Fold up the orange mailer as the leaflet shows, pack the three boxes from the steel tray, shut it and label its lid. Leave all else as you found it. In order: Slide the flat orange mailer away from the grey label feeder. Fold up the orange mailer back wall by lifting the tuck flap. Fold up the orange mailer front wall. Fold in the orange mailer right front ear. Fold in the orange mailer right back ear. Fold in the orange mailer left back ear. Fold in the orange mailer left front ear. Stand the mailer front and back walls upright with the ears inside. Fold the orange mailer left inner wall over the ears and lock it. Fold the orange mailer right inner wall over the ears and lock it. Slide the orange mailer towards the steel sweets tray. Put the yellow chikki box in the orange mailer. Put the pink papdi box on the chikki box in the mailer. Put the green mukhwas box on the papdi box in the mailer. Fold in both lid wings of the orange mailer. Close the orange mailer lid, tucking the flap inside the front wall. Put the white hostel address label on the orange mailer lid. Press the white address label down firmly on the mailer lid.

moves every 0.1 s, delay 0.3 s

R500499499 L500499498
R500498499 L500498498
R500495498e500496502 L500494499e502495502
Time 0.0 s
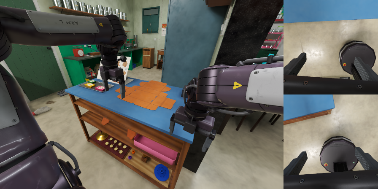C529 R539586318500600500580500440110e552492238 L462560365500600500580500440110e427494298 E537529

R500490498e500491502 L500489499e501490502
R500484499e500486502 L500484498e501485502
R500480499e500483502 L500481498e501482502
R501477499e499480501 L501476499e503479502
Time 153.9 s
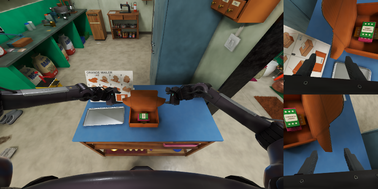C550 R542650372470583548520457588060e607584277 L457650372545576547521542412066e386554290 E500550

R500499500 L500499498
hold
hold
hold
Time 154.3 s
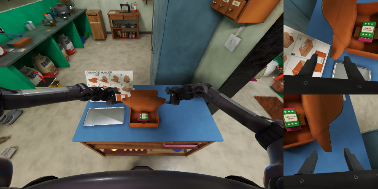C550 R542650371470583547521457588060e607584277 L457650372545576547521542412060e387554290 E500550

Le500506499
Le497514495
R500500498 Le496519493
Le497520493
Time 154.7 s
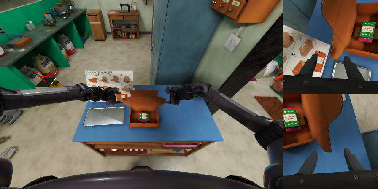C550 R542650372470583548521457588060e607584278 L457650372545576547521542412060e386554290 E500550

Le498520493
Le499520493
Le501520495
Le501520494
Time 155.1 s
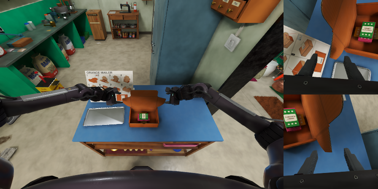C550 R542651372470583548521457588060e607584278 L457651372545576547521542412060e384561286 E500550

Le502520494
Le503520494
Le504520494
Le505521494
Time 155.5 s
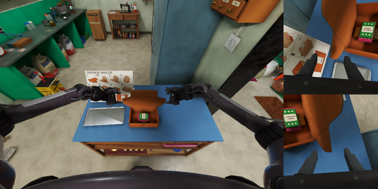C550 R542651372470583547521457588060e607584278 L457650372545576547521542412060e383569282 E500550

L501499499e506521494
Le508521494
Le509521494
Le510522494
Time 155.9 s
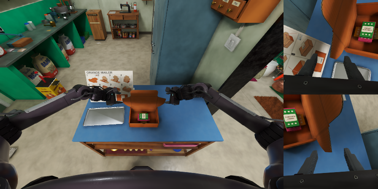C550 R542651372470583548521457588060e607584278 L457650372545576547521542412060e384578279 E500550

Le509519495
hold
hold
hold
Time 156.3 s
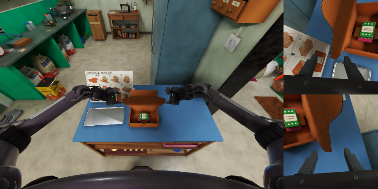C550 R542651372470583547521457588060e607584278 L457651372545576547521542412060e387587275 E500550

R497505500494500500500 L502508500495501497500
R495512500487500500500 L504516500490501494500
R493515501485500500500 L506520501487502492500
R493514501485501500500 L506520501487502492500
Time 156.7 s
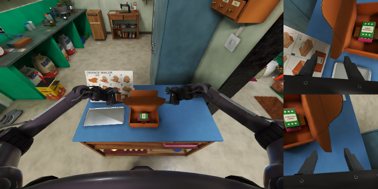C550 R542651372470583547521458588060e607584278 L457651372546576546521541411060e388589274 E500550

R493513500485501500500 L506519500487502492500
R493512498485500500496 L505518498487502493496
R493512498485500500500 L505517498487502493500
R494511499487500500500 L505516499488502493500
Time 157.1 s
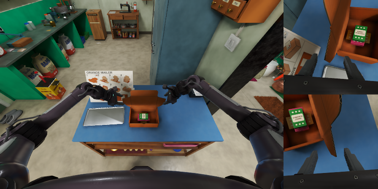C550 R539657373470591527521479595060e598585287 L460660372556577530522521405060e395591281 E500550

R496506499492500500496 L504509499493501496500
R499501498 L501502499498500499496
R501498497500500500496
L500498496500500500496
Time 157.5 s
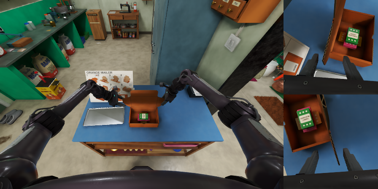C550 R536663373470595507521499598052e584583298 L462668372565575514521501402056e407590291 E500550

R500499498500500500496
L500500498500500500496
R500500499500500500496
L500499498500500500496
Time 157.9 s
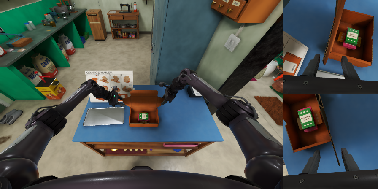C550 R536663373469595507521500598044e582582300 L462668373565574514521500402048e409589293 E500550

R500498498500500500496
L501498497501500500496
R500499498500500500496
L500499498500500500496
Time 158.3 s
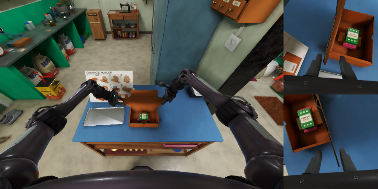C550 R536663372469595506521500598036e582582299 L462668372565574514521500402040e409589293 E500550

R500499498501500500496
L501499498500500500496
R501499498500500500496
L500498497500500500496
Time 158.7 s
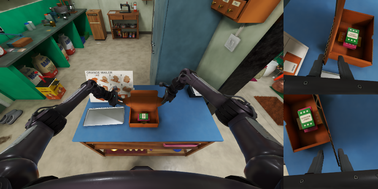C550 R536663373470595506521500598028e581582300 L462668373565574514521500402032e409590293 E500550

R500499498500500500496
L500499498500500500496
R500499498500500500496
R500499497 L501498498500500500496
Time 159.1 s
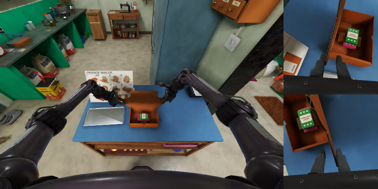C550 R536663373469595506521500598021e582582299 L462668372565574514520500402024e409590293 E500550

R500499497500500500496
R500499497 L501499497500500500496
R500499497500500500497 L500499497
L500499497500500500497
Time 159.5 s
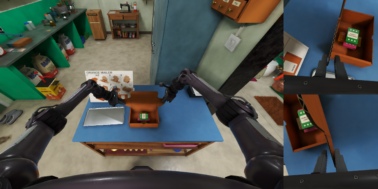C550 R536663372470595506521500598013e582582299 L462668373565574514520500402016e409589293 E500550

R500499498500500500497
R500499497500502500500 L501499497500498500497
R499499495500509500497 L502500494500491500500
R499499493500516500500 L502500491500484500500
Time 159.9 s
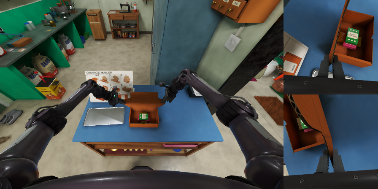C550 R536663372470595506521500598005e582582299 L462668373565574514520500402008e409589293 E500550

R498499492500519500500 L503499489501481500500
R497499492500519500505 L503499490501481500497
R497499493500519500500 L504499492500481500500
R497499494500519500500 L504499493500481500500
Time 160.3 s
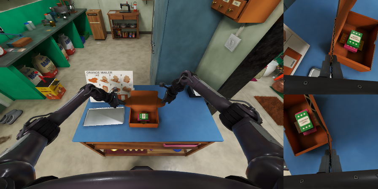C550 R536663371471595511537500593002e585585296 L463668370562575524536500407003e403594285 E500550

R496499494501518500500 L505500493501482500505
R496499493501518500500 L505500493501482500500
R496499493501518500500 L505499492501482500500
R495500493501518500500e501505495 L506500492501482499500
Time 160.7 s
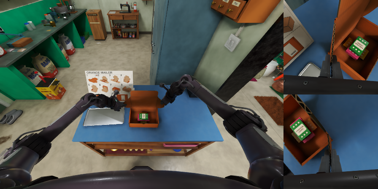C550 R534663368475595519561500579002e589589291 L464668367553574541561501421002e397601273 E500550

R495500494502518501500 L506500493502482499500
R495500494502518501500 L507500494502483500500
R495500494502518501500 L507500494503483499500
R494501494503518501500 L507501494503482499500
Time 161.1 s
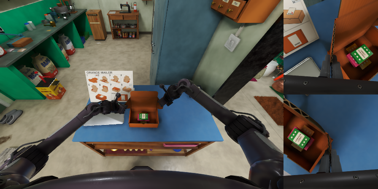C550 R532663366482594527581498559003e591592288 L467668365539573556581502441002e397605264 E500550

R494501493504518501500 L508501494504482499500
R494501493504518501500 L508501494504482498500
R494501494504518502500 L508501494504482498500
R494501495505518502500 L508502495505482498500
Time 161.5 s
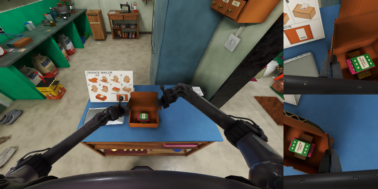C550 R530664364489593535594498534003e590596285 L470669363523570567594503465003e400610258 E500550

R494502495506518503500 L508502496506482498500
R494503494508515503500 L507503495508485497500
R496505491513508502500 L503506493512492498500
R498508487517502501500e526485493 L501509491516498499500e508503500
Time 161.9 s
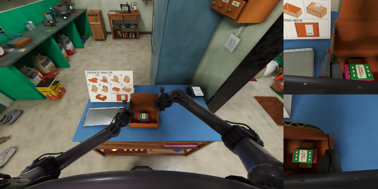C550 R527664362498590543600499507003e589600282 L473670361505565576600501493003e407615257 E500550

R499510485518499500500 L500510490518500500500
R499511487517499500500 L500511491517500500500
R499512488517499500500 L499511493517500500500
R499513489517500500500 L499511494518499500500
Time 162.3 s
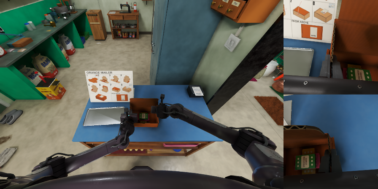C550 R526667358502579561600501496003e595599277 L474673358498548587600499503002e413617258 E500550

R500514490517500500500 L499512495518499500500
R501513491516499499500e475506516 L499511495517499500500
R500507494510499499500e482505510 L499506496510500501500
R500502497
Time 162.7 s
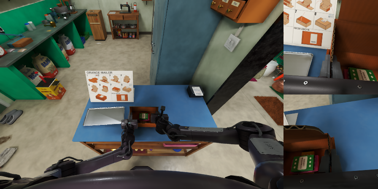C550 R526673354502560580600503496003e596593283 L474678355498523597600498503002e421621255 E500550

L499499499500499500500
hold
hold
R500500498501500500528
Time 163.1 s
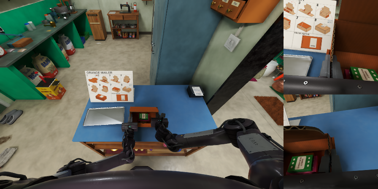C550 R526675352502550586600502497003e589595287 L474681354498511599600498502002e431623255 E500550

hold
hold
hold
hold
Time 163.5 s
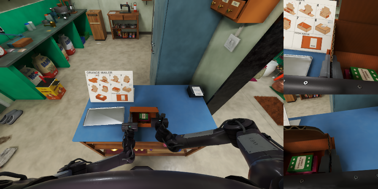C550 R526676352501550587600502497003e589595287 L474681354498510599600498502002e431623255 E500550

hold
hold
hold
R499497497
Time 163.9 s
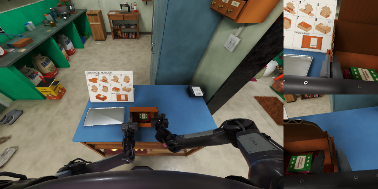C550 R526676352502550587600502497031e589595287 L474681354498511599600498503002e431623255 E500550

R500490481
R503484466499498499500
R512482471497494495500e522489491
R520481486496491492500 L500499499
R523481497495488490500
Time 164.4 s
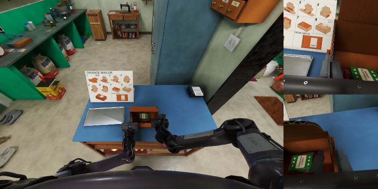C550 R526674349501550587600502497031e590594287 L474681354498511599600498503002e431623255 E500550

R520481503495487489500
R512479506495487488500
R504478507494486488500
R499477507494486488500
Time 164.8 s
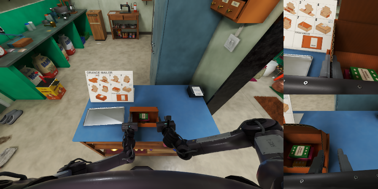C550 R533666341496555583599492510031e602586283 L474681354497511599600498503002e431623255 E500550

R497476508494487489500
R496477508494487489500e508479499
R496478507494486488529
R494480507494486488500
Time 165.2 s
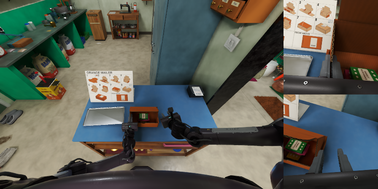C550 R537657345490563577592476531031e612573278 L474681354498511599600498503002e431623255 E500550

R492483506493486488500
R488486505493487488500
R485489504494487488500
R482493503494486487500
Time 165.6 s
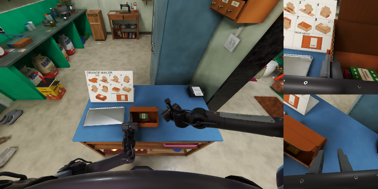C550 R535647349486571569578465551031e615566278 L474681354498511599600498503002e431623255 E500550

R479496503494486488500
R477497502494487488500e471494531
R478497502494487488500
R478498502494487488500
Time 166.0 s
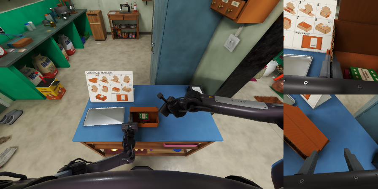C550 R529642351487579559558458569060e608563287 L474681354498511599600498503002e431623255 E500550

R477499502494487488500
R476501502494486488500
R474504503494486488500
R472506503494487488500
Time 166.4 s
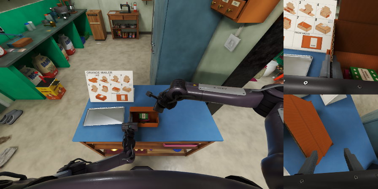C550 R519641353491586550535456583060e596561299 L474681354498511599600498503002e431623254 E500550

R473508502495488489500
R484505501497492494500
R495501499
hold
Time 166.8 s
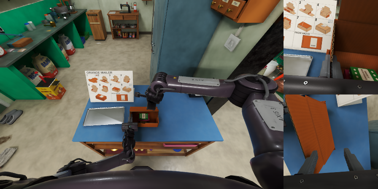C550 R508643354498592540509461591060e579559308 L474681354498511599600498503002e431623254 E500550

hold
hold
hold
R500500500
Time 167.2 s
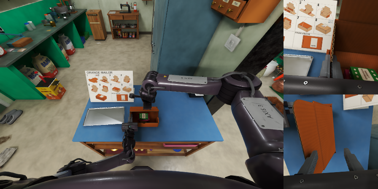C550 R504645355500593537500463593060e573560310 L474681354497511599600498503002e431623254 E500550

R500500500
hold
hold
R499509491e497503500 L500499499500500500490
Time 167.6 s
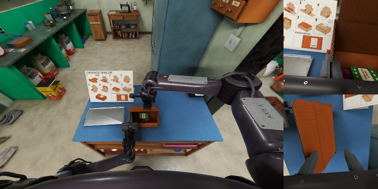C550 R504645355500593537501463593060e573560310 L474681354497511599600498503002e431623254 E500550

R499519484500499499500e497506500
R499521485
R500521490
R500522494
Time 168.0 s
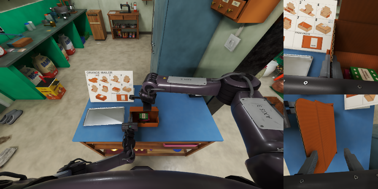C550 R504648353500593537500463593059e572560310 L474681354497511599600498503002e431623254 E500550

R500523497
R500522500
R500522501
R500519505
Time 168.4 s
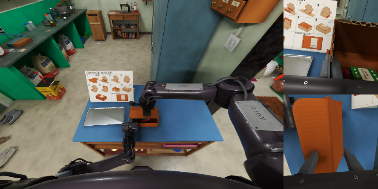C550 R504656349500593537499463593059e572564310 L474681354497511599600498503002e432623255 E500550

R501517509501500500476
R501514511502500500500
R501513510503500500468
R501509509504500500500
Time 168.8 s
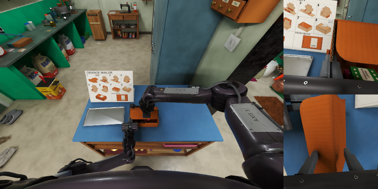C550 R504664352500593537499463593059e570568309 L474681354497511599600498503002e432623254 E500550

R501503508506500500500 L501499499501500499518
R500499506
hold
L501499498
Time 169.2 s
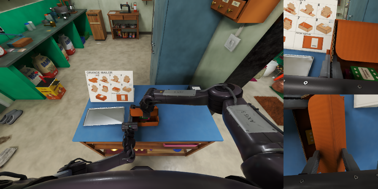C550 R504669356500591541499459591042e569571309 L474681354496512599600499504002e431623255 E500550

hold
R500501499 L499500498500501500500
L499500497500502500500
L499499487500507500500
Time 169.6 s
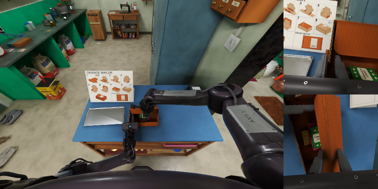C550 R504669357500590544499456590029e569571309 L475681354497511599600498503020e432623255 E500550

L500497476500513500500
L497495471500517500500e454489496
R500502498501500500500 L493493473499517500500
R500507494508500500500 L487489478493512499500
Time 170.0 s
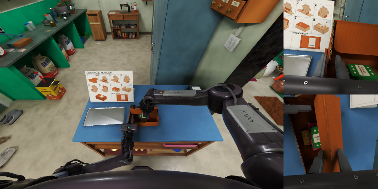C550 R503669357500590544499456590029e569571309 L474680350504511599600498496020e428623254 E500550

R500513490514500500505e500507498 L485485482486507499500
R500519487515500500500 L489480491482505500500
R500521487512500501512 L496478501482504500500
R500522488506500501500 L503478511482503500500
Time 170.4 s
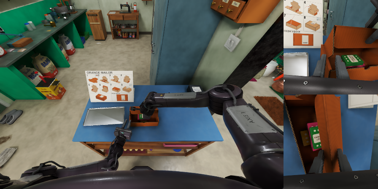C550 R504670356500586551499449586029e570572309 L471677340525518595597495476020e407616251 E500550

R501519491 L510481516482503500500
R502512495 L517491519482503501500
R502504498500500500500 L521503521482503501500
R502501499500500500497 L525510522481503500500e515501529
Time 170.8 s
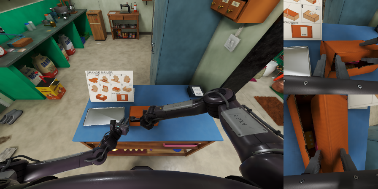C550 R504679351500578563499437578042e568576308 L470668342530544585596488473020e389603254 E500550

R502501499500500500496 L524513520482503500500
R502502499499500500508 L516514508489502501500
L506516495
R501496495 L501511492
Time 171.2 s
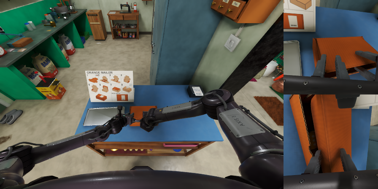C550 R504681350500577563499437577042e567577307 L479670351532565569595481474020e391600263 E500550

R501488489
R500478484 L501502497
R501473481e511495499 L501504497
R501472478e511497498 L501507496
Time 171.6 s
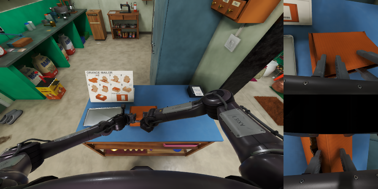C550 R504680348500578563499437578040e568577307 L481675351533569564594480474020e395602266 E500550

R500474480 L500511494
R500484488 L500515493
L500516494
L500515496
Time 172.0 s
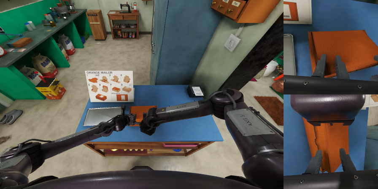C550 R504669340499578563499437578040e573576306 L481677350533569564594480474020e395603266 E500550

L501512498
hold
hold
hold
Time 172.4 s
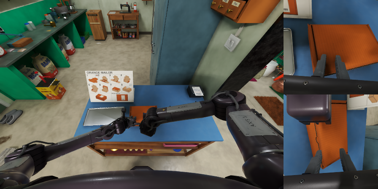C550 R504666338500578563499437578040e575577306 L481683349533569564594480474020e397605265 E500550

hold
R501499498
hold
R501500498
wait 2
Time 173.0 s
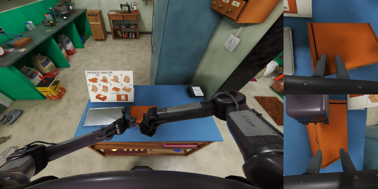C550 R504666338500578563499437578040e575577305 L481684349533569564594480473020e398605265 E500550

hold
R519491511503499500500 L500485499
R537484523505498500500 L500470499e489489504
R545482527505497501500 L500465503498502502500
R545482527504497501500 L499469505497505504500
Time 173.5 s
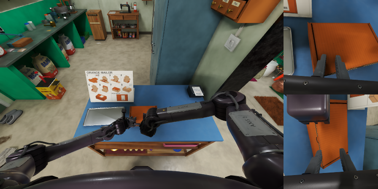C550 R504667338500578563499437578040e575577305 L481684349533569564594480473020e398605265 E500550

R544482527504497501500e536470485 L497473509496507505500
R543483527505497501488e540483477 L494476511494508507500
R543483526505497501500e542495469 L493476511494508507500
R544482527505497500500e539501466 L494475511494509507500
